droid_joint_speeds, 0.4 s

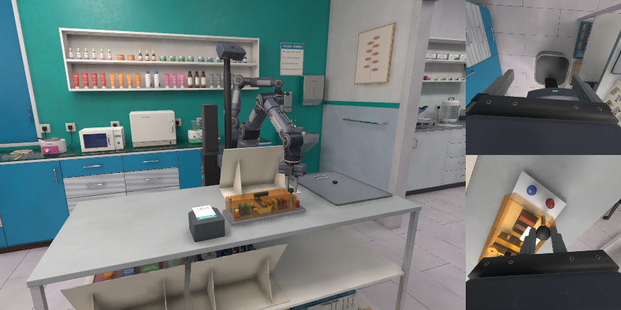R joints 93 36 6 64 -4 60 -130, 64 -756 114, 0 -1 -100, 68 -74 0, 26. L joints -19 14 4 87 -19 87 26, 419 151 385, 0 0 -100, 0 -100 0, 110. Torso joints 574. Base. Camera -479 -1739 537, 26 94 -23, 96 -27 -1

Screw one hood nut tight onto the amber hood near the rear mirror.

[0.00, 0.03, 0.00, 0.00, 0.00, -0.03, 0.00, 0.85, 0.00, 0.00, 0.00, 0.00, 0.00, 0.00, 0.00, 0.00, 0.000, 0.000, 0.000, 0.000]
